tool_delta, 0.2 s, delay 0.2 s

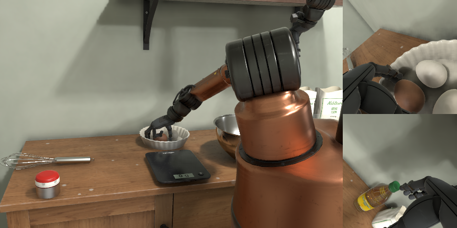R 438 115 1199, 0 100 0, -26 0 96, 81, tips 13 -10 103, 18 89 104, 3 90 105, -11 90 102. L -31 449 1163, -2 96 28, 100 -1 9, 70, tips 13 2 105, 20 -81 105, 5 -81 105, -9 -34 55. Camera 1280, 1 29 96, 100 -3 0

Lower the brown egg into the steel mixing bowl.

R500500500 L501500500500500500490t500495500i500505500m500505500r500500500
